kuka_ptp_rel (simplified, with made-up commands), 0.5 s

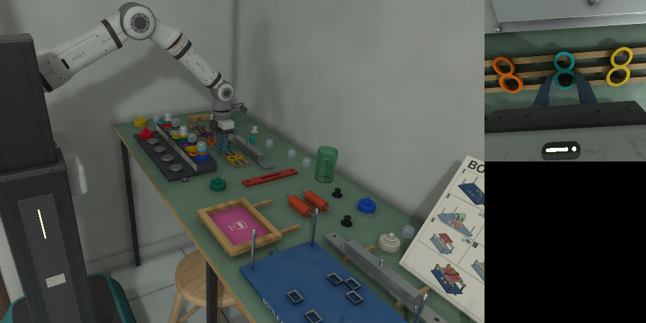R joints 92 57 79 0 44 -2, 37 -640 21, 0 0 -100, -100 0 0, 35. Torso joints 527. Base. Camera -1136 -23 631, 76 -46 -45, -50 -86 3

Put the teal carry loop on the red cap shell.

PTP_REL {A1 -1.07, A2 -5.74, A3 3.10, A4 0.00, A5 2.62, A6 -13.46}
GRIP(30.6)
